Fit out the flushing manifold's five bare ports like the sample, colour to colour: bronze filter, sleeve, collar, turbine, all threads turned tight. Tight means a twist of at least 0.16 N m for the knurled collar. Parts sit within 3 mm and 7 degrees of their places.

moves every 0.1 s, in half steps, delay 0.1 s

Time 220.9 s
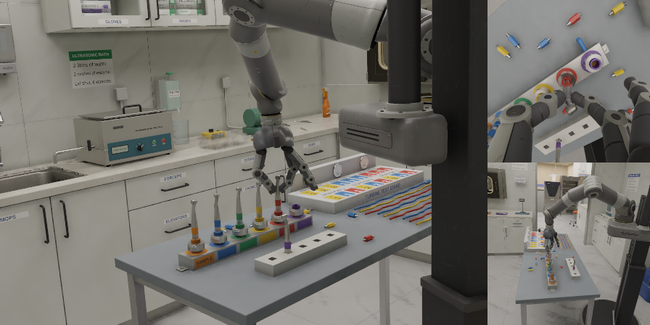C511 R518591634504600501599496511006t500483675i530595676m500512677r470597676e506469551

hold
hold
R500502500498500499500t500508497m500487495
R500500500t500499500m500499500
Rt500498500m500501500
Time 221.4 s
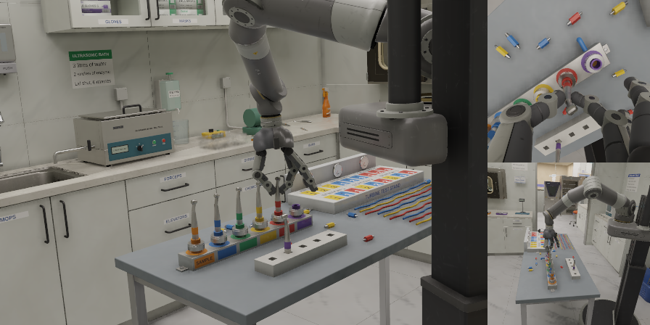C511 R518591634504600501599496511007t500482675i530595676m500513677r470597676e506469551

Rt500497500m500503500
R501500498t500497500m500503500
R500494500t500492500i500508496m500510500r500508496
R500482500t500484500i500519490m500518500r500516491
R502470501501500503500t500477500i500520488m500524500r500521487
R502456501t500482501i500516489r500517488e508472490
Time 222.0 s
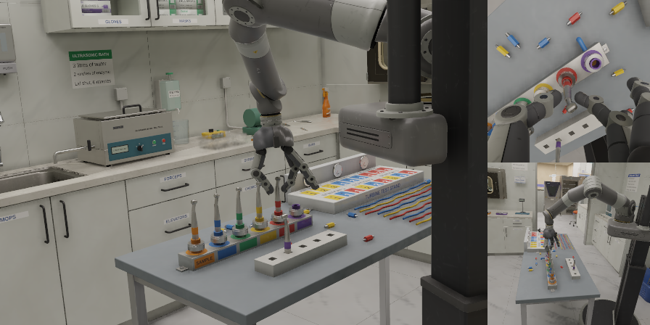C511 R518589634504600501599496511032t500471675i530607670m500526678r470608670e507466550

R501446498499500504500i500511492r500512490e510468489
R499444496497498503500t500495500i500510492m500504500r500507494
R502450490497492501500r500505496
R501464473499476502500
R503480452499456502500i500502498r500501499
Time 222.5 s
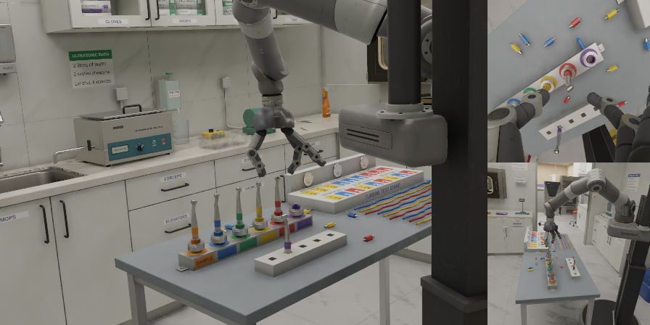C511 R519575632501600501599499516061t500456676i530623658m500541678r470624658e511455546

R501492439499434502500
R501500432498418499500r500502498
R502504430498408499500e532446477
R501506432500406500500
R501508432500406500500
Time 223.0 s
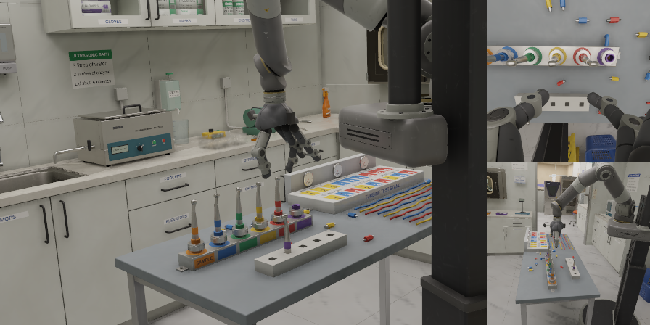C511 R519574615500600500563500578061t500456676i530625657m500541678r470622659e519439539

R501510432498406499500
R501510432498406499500
R501512432498404499500
R501512432500406500500e532468499
R503514433500406500500
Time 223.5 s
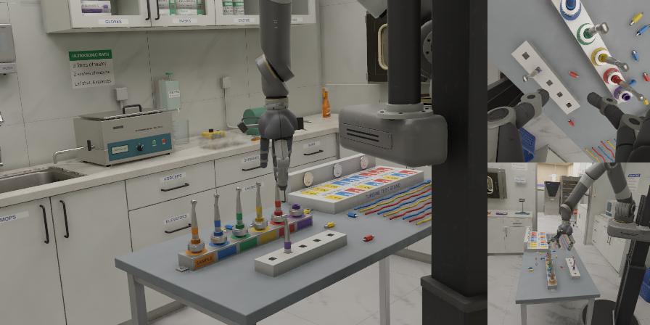C511 R519577596500600500475500597061t500456676i530625657m500541678r470622659e531427538

R501516432498406499500
R502520437498408499500
R503524446500414500500
R502526454500426500500
R500524470498446499500
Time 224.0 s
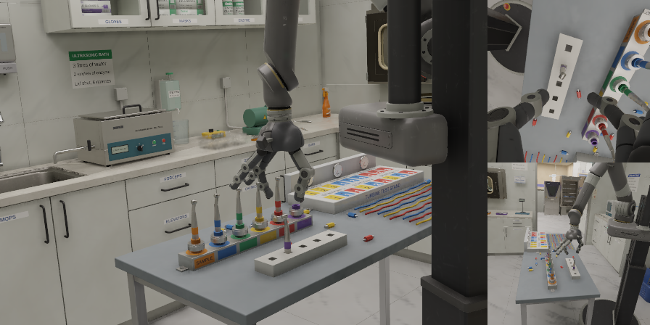C511 R519583579500600501410500543061t500456676i530625657m500541678r470622659e537423542

R501520485498468499500
R501512496500486500500
hold
hold
hold
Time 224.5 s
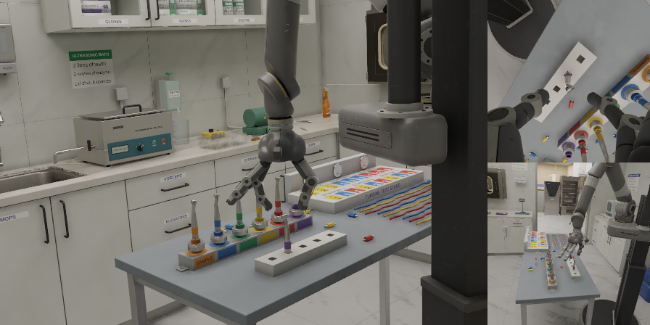C511 R520586576500600500403500522061t500456676i530625657m500541678r470622659e536425545

hold
R498516499t500508500m500492500
R498534499t500512500m500489500
R498546499t500512500m500489500
R500548500t500512500m500489500
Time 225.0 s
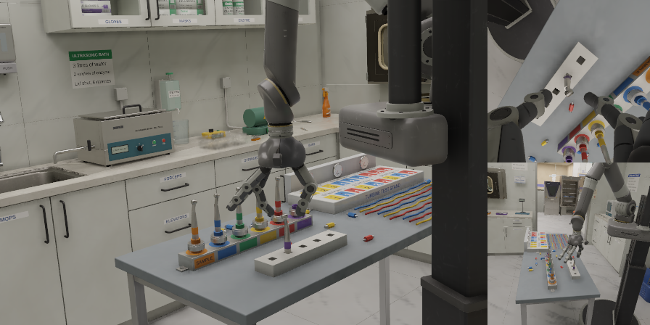C511 R519593576500600500403500523044t500465676i530625657m500532678r470622659e533429550

R500540500t500512500m500489500
R500532500t500512500m500489500
R502522501t500512500m500489500
R500514500t500502500m500498500r500502498
R500506500t500508497i500496504m500489496r500500499
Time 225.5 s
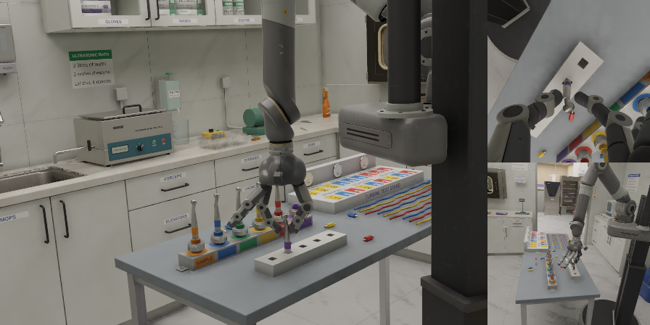C511 R519601576500600500403500523015t500480676i530625657m500518678r470622659e530435557

R501502498t500505500i500501500m500496500r500502498
Rt500507498i500497502m500490497r500502498
Rt500512495i500496503m500482492r500499500
Rt500517492i500492506m500473486r500495504
Ri500493505r500493505
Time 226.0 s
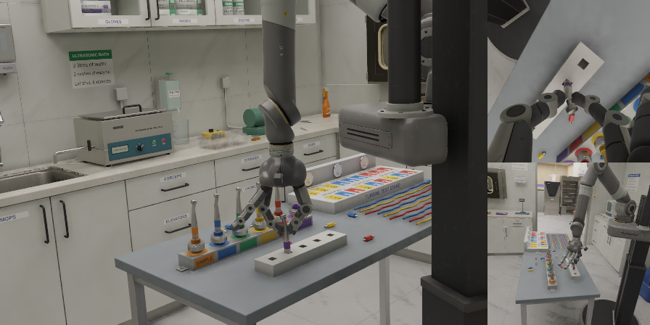C511 R519601575500600500403500523006t500484675i530615665m500513676r470615665e530436558

R500496500t500517493i500495503m500474487r500495504
R500490500i500498501m500474487r500497502
R500478500i500501499
R502468501i500503498r500499500e507476469
R502454501e512466455
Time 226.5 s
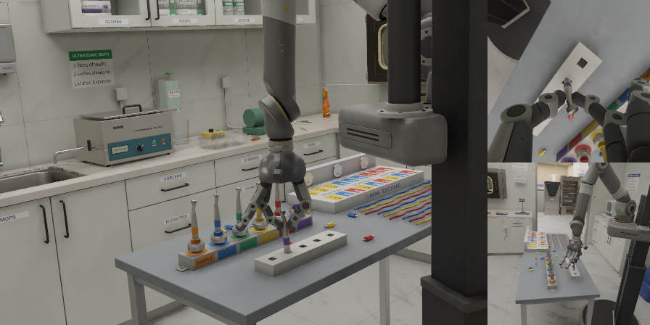C511 R519597576500600500403500523006t500484675i530604673m500513676r470606672e532432554

R499440502500504500500e522458446
R503430516500516500500e527456444
R507428532498530499500e525462448
R511442553498554499500
R514462573501576498500
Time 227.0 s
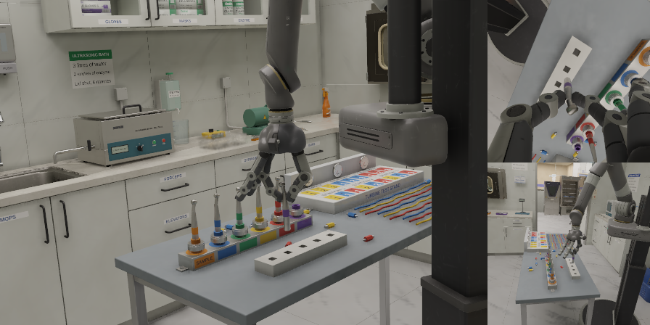C511 R521579582499600500411499546006t500484675i530605672m500513676r470602674e538422541

R514478584501590498500
R515488586500596500500
R517496587500598500500
R517500587500598500500e453544517
R515502586500598500500
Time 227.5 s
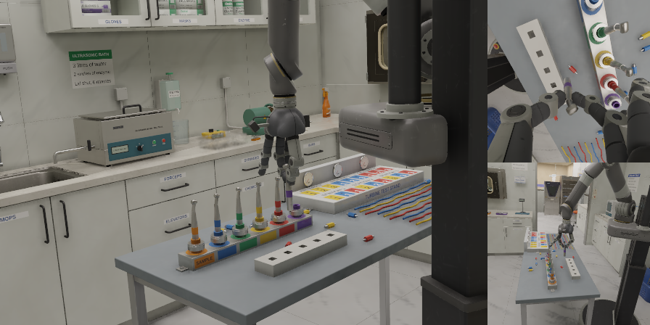C511 R525576606500600499483501599006t500484675i530605672m500513676r470601674e530430544

R515502586501598498500
R518504585503598499500
R518508585502598501500
R516508585502598501500e462572535
R516510585502598501500
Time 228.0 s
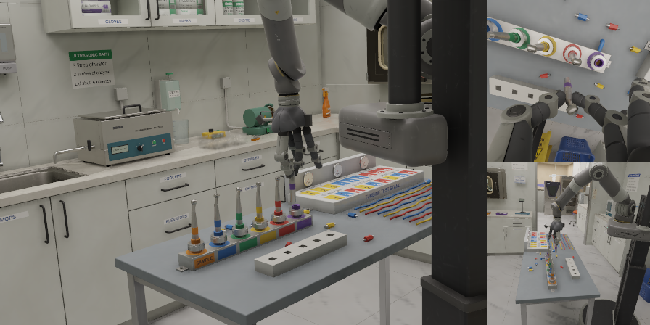C511 R530577630500600499571500571006t500484675i530605672m500513676r470601674e518448553

R514512579502590501500
R515512571502578501500
R511514553502558501500
R506514532502536501500
R502508513502516501500
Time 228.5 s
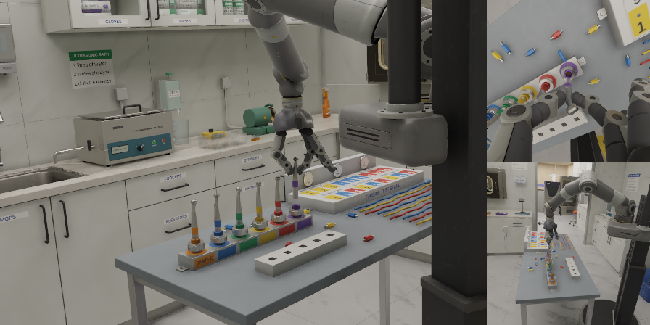C511 R532581647500600499599500513006t500484675i530605672m500513676r470601674e514463563

R501500503
hold
hold
hold
hold
R499508497501498496500
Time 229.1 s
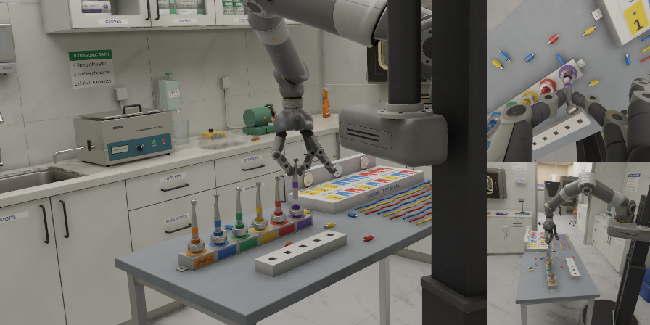C511 R533581647500600500599500511006t500484675i530605672m500513676r470601674e514463563

R497516497503498492500
R494518498
R496518499503498499500
R500522500
R502524501e492522504
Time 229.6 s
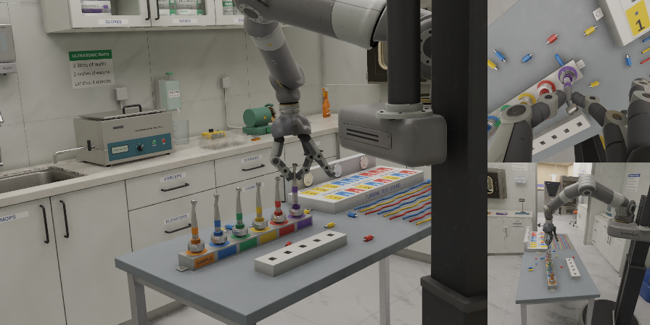C511 R532586647503600502599497513006t500484675i530605672m500513676r470601674e512467562

R500524500e494522504
R500520500
R503514499
R501510498
R500506500
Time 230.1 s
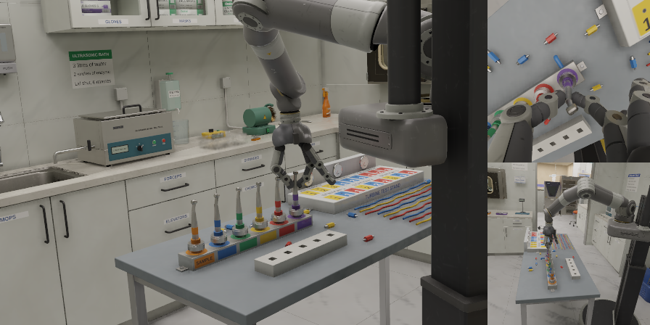C511 R532591647503600502599497513006t500484675i530605672m500513676r470601674e511471563

hold
hold
R501502498t500513495i500502499m500479491r500505497
Rt500504498i500501500m500493497r500502499
Rt500499500m500501500r500501500
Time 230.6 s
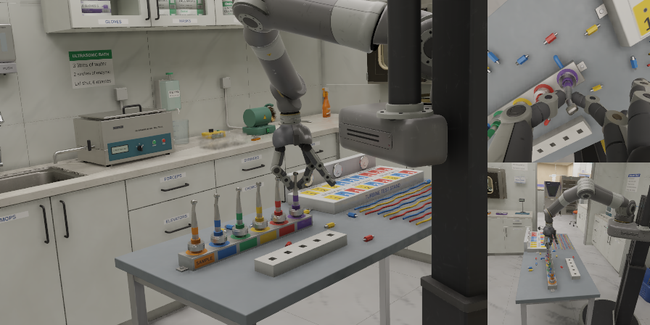C511 R532591647503600502599497513006t500484675i530606671m500513677r470602674e511471563

R500500500t500498500m500502500r500499500
Rt500497500m500503500
R500496500t500496500m500503500r500498501
R500484500t500486500i500509494m500513500r500510494
R500472500497500501500t500479501i500515489m500521501r500516489
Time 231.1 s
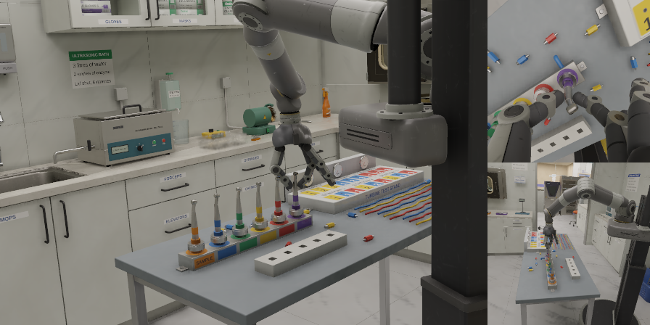C511 R532590647503600502599497513018t500478675i530606672m500519677r470603674e511470563

R501460498t500479501i500511492m500522501r500517488
R502450501499500502500i500506495r500514489
R500444500499500502500t500492500i500507494r500510492
R500444500499500502500t500496500i500508493
R502456501497500503500r500503497
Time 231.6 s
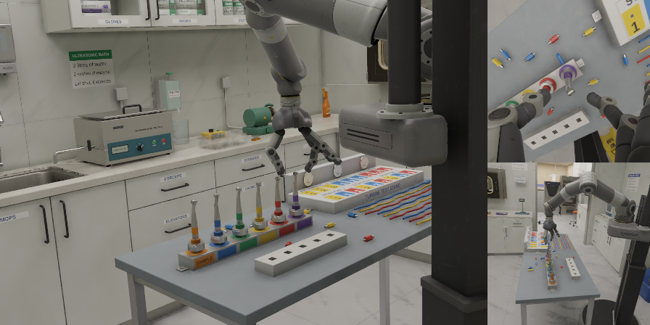C511 R532576647501600501599499513060t500458676i530621660m500541678r470623658e514461560

R502470501r500501499
R501484503r500501499
Rr500504497
hold
Rr500502498
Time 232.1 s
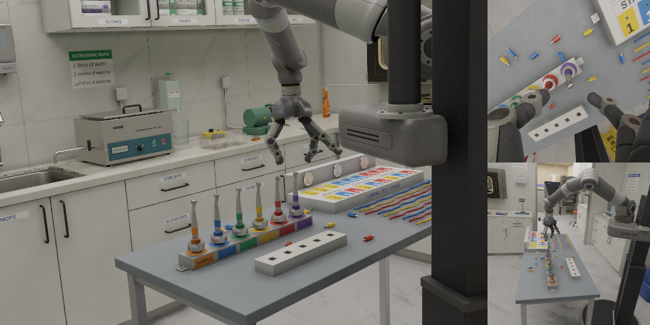C511 R532572647500600500599500513061t500457676i530625657m500541678r470624657e515458561

R496498499
R477482500
R459464502e492496482
R459464502
R470476502
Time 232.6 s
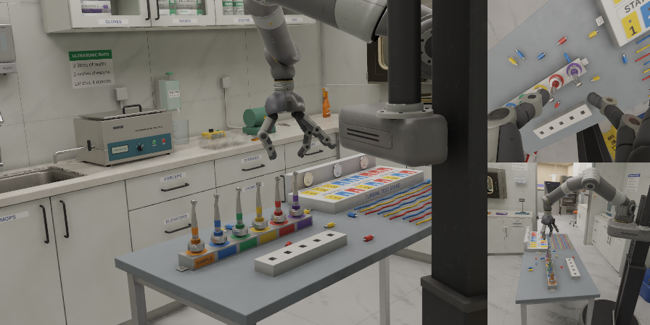C511 R525566647500600500599500513061t500457676i530625657m500541678r470625656e514457557

R484488503
hold
hold
hold
hold
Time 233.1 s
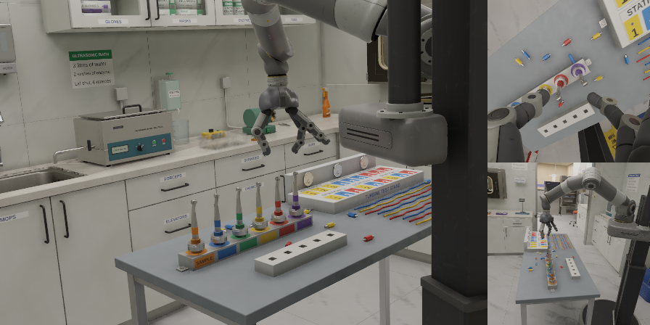C511 R523565647500600500599500513061t500457676i530625657m500541678r470625656e514457557

hold
hold
hold
hold
hold
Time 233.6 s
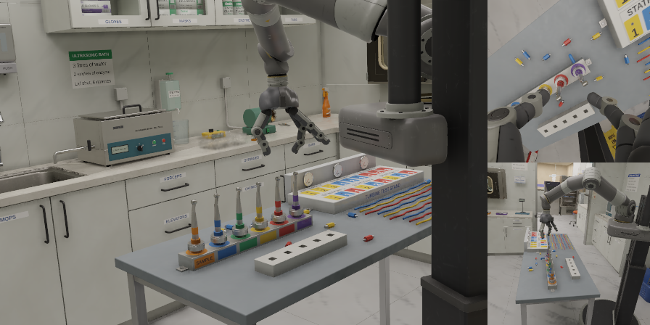C511 R523565647500600500599500513061t500457676i530625657m500541678r470625656e514457557

done
